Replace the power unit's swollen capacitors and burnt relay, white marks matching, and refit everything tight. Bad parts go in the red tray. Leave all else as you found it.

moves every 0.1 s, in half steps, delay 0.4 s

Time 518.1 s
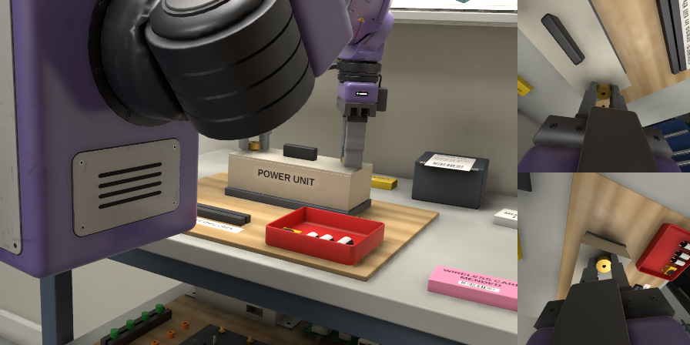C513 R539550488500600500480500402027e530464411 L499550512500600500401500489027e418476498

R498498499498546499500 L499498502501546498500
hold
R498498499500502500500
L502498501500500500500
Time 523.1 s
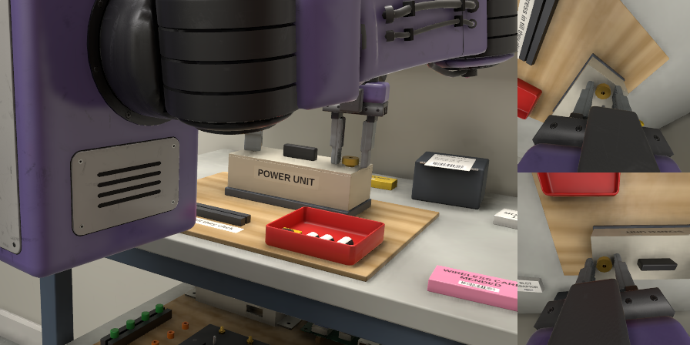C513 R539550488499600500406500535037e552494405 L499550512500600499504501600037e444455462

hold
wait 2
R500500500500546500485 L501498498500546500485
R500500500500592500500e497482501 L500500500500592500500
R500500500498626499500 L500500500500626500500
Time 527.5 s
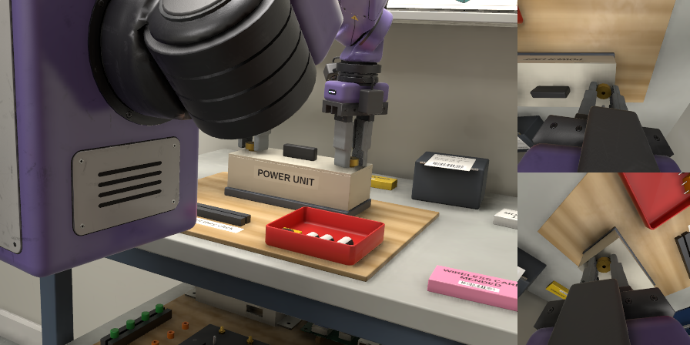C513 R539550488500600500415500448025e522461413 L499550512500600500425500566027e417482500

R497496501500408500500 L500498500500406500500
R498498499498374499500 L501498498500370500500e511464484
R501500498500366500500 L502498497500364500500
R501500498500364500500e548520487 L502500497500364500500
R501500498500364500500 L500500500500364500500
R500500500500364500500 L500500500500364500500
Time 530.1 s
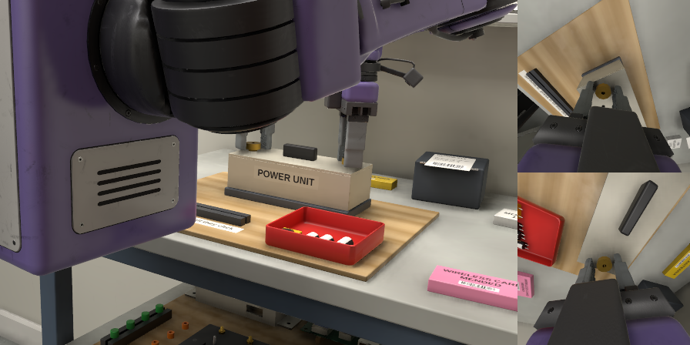C513 R539549488500600500481500598037e550486406 L499550512500600499587501548037e439455470

R500500500500454500500
L500500500500488500500
R497500501500498500500
hold
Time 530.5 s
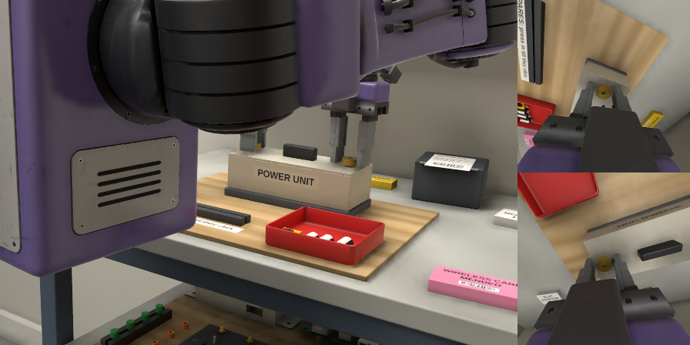C513 R539550488500600500411500546037e552493405 L499550512500600500516500599037e445455461

hold
R500500500500546500463 L500500500500546500463e485496519
R500500500500590500500 L500500500500590500500
R499500502500626500500e493470500 L500500500500624500500
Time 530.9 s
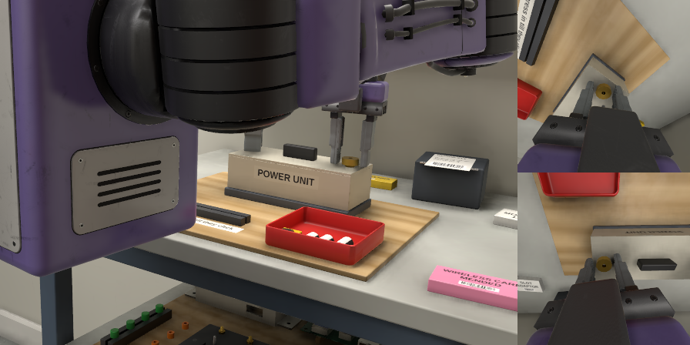C513 R539550488500600500406500535037e552494405 L499550512500600499504501600037e446455461

R500498500500632500500 L500500500500632500500
R500498500500634500500 L500500500500634500500
R500498500500634500500e490468500 L500500500498634499500
R500498500500634500500 L500500500498634499500
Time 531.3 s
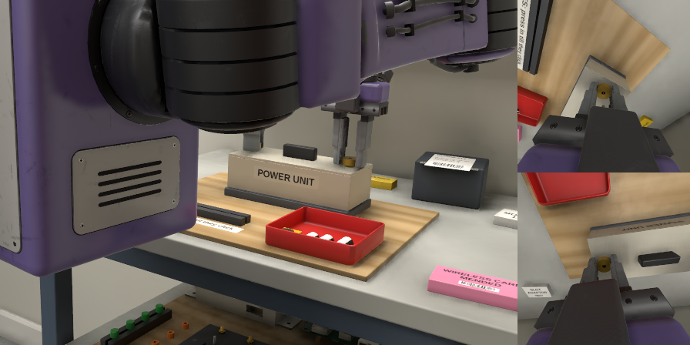C513 R539550488500600500422500562026e551490405 L499550512500600500536500593026e443455465

R501498498500634500500 L500500500498634499500
R501498498500634500500e486466503 L500500500500634500500e465512547
R501498498500634500500 L500500500500634500500
R501498498498634499500 L500498500500634500500
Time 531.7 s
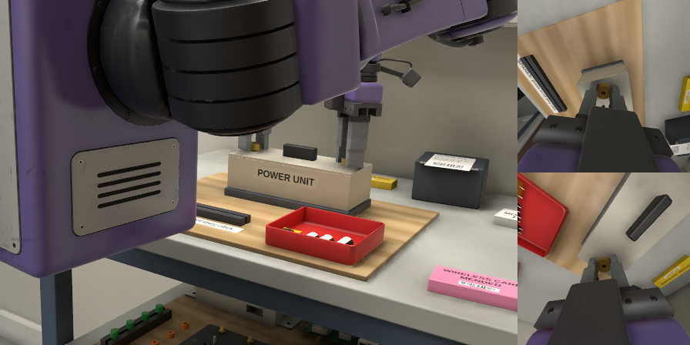C513 R539550488500600500481500598026e550486405 L499550511500600500588500548026e439455469

R499498497498634499500e478468507 L500498500500634500500
R501498496498634499500 L500500500500634500500
R501498496500630500500 L500498500500628500500
R501498496500606500500 L500498500500606500500e476524535
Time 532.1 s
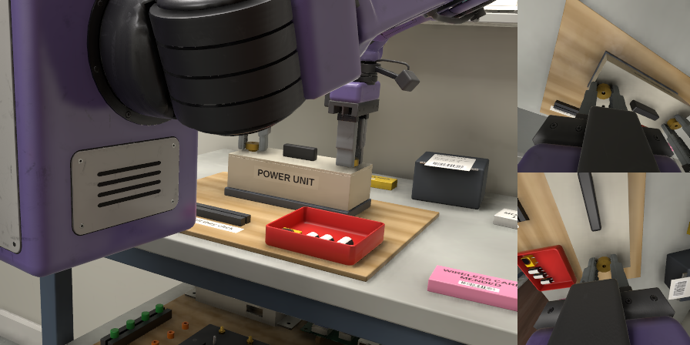C513 R539550489500600501566500575026e547479406 L499550512500600500591500459026e431457479

R498498496498580499500 L500498500500580500500
R498498496497560501500e488488504 L500498500500560500500
R498498496497554501500 L500498500500552500500
R498498496500552500500 L500498500500550500500
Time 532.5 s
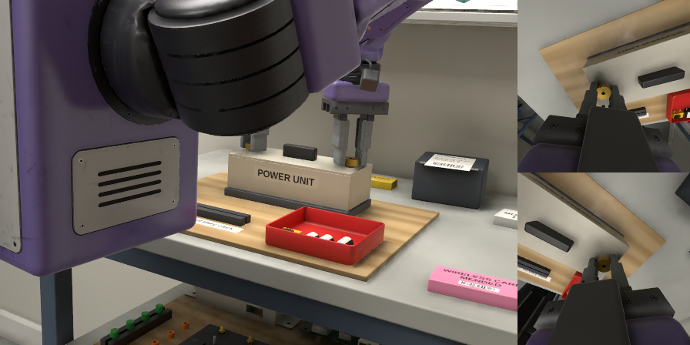C513 R539550489500600501600500505026e543473407 L499550512500600500535500406025e427461486

R498498496500550500500 L500498500500550500500
R498498496500550500500 L500498500500550500500
R498498496497550501500 L500498500500550500500
R498498496497552501500e488492504 L500498500500552500500
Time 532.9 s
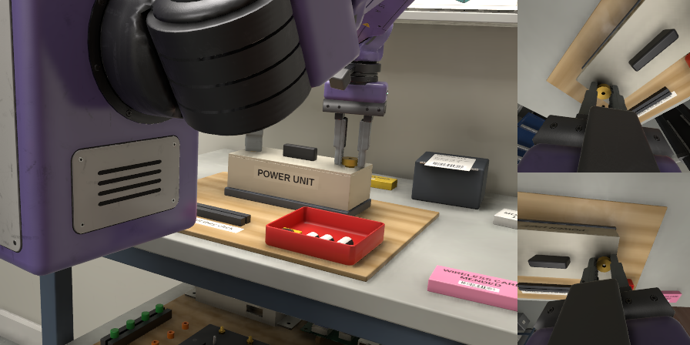C513 R539550489500600500595500470026e541471408 L499550512500600500501500400025e425463488

R498498496497550501500 L500498500500552500500
R498498496500550500500 L500498500500552500500e490518515
R498498496500550500500 L500498500500550500500
R497498498498552499500 L500498500500550500500
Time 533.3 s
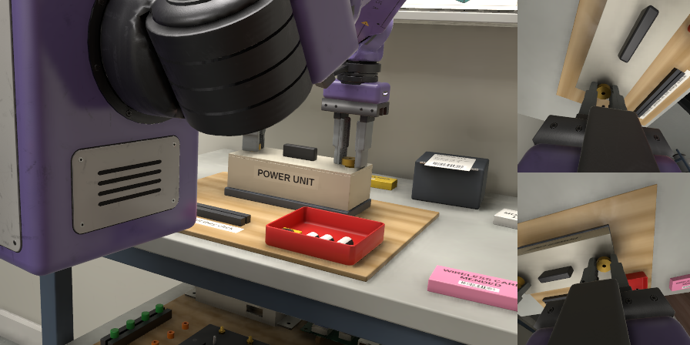C513 R539550489500600501581500442026e538469408 L499550512500600500470500405025e424465490

R497498498498550499500 L500498500500550500500
R497498498500550500500 L500498500500550500500
R497498498499548502500 L500498500500550500500
R497498498499540502500e492496502 L500498500500540500500
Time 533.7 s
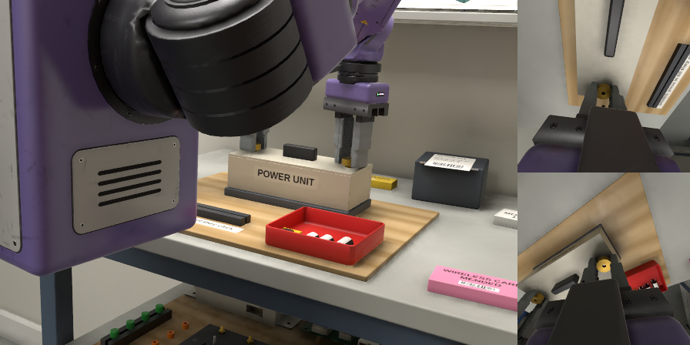C513 R539550489500600501556500417026e536467409 L499550511500600500439500421025e422469493

R497498498499530502500 L500498500500528500500
R500500500500500500500 L500500500500500500500
hold
hold
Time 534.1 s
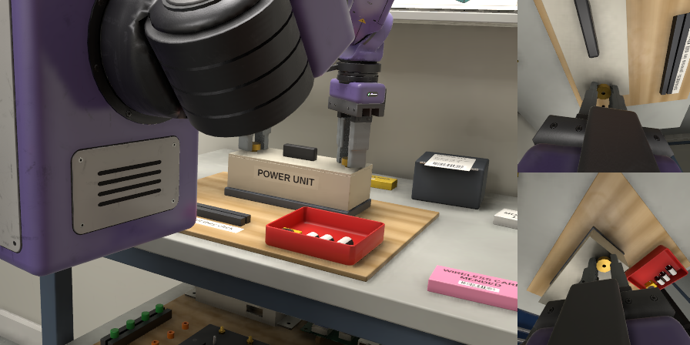C513 R539550488500600500532500405026e533465410 L499550511500600500420500440025e421470494

hold
hold
L500500500500502500500
L500500500500516500500
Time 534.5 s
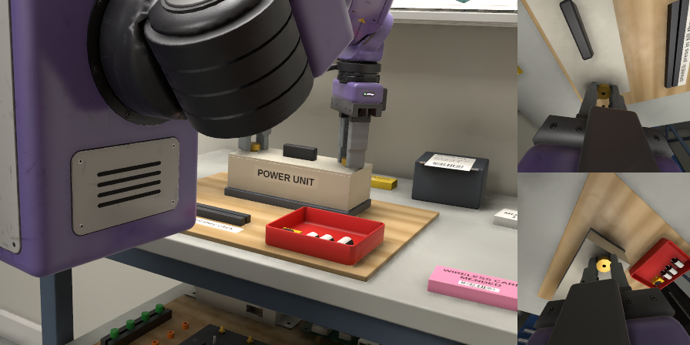C513 R539550488500600500526500403025e533466410 L499550511500600500416500447025e421471495

L500500500500534500500
L500500500500546500500
L500500500500552500500
L500500500500552500500
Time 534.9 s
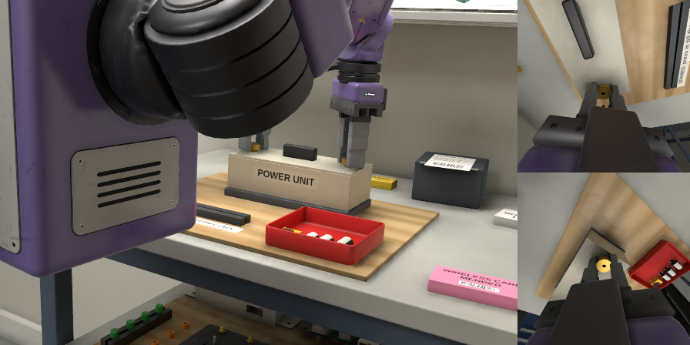C513 R539550488500600500526500404025e533466410 L499550511500600500415500448025e421471495

L500500500500552500500
L500500500500552500500e492518512
L500500500500552500500
L500500500500550500500
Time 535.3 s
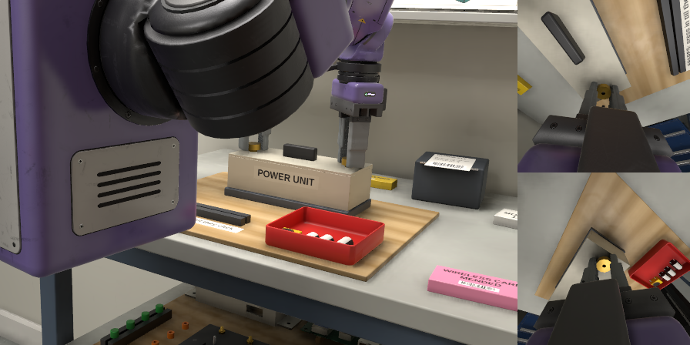C513 R539550488500600500526500404025e533466410 L499550511500600500404500471025e420473496

L500500500500548500500
L500500500500540500500
L500500500500530500500
L500500500500522500500
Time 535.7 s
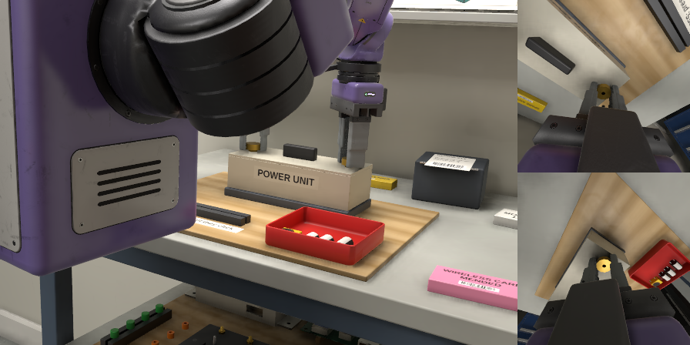C513 R539550488500600500527500404025e533465410 L499550511500600500400500506025e419476498

L500500500500518500500
L500500500500496500500
hold
hold
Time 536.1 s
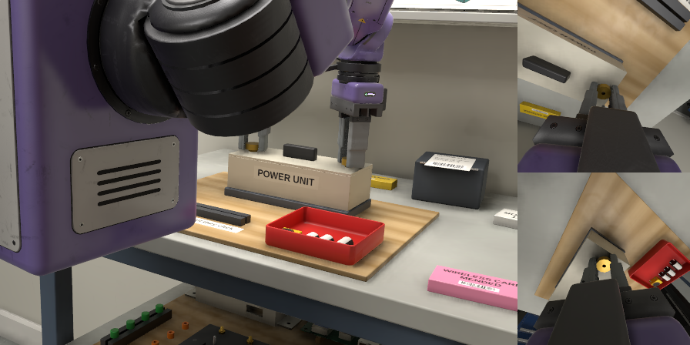C513 R539550488500600500527500404025e533465410 L499550511500600500404500526025e418477498

hold
hold
R500500500500526500500 L500500500500526500500
R500500500500548500500 L500500500500550500500
